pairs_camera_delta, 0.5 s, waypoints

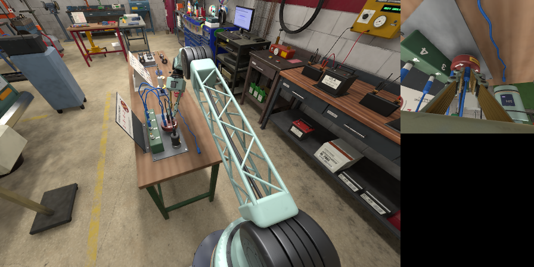R -203 -147 1065, -16 98 9, 97 18 -17, 18. Camera 1586, 0 -70 -72

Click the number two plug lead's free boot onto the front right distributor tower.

position x=-1 y=+5 z=+4 rotation rx=+0.3 ry=+0.3 rz=-0.3 grip=-3
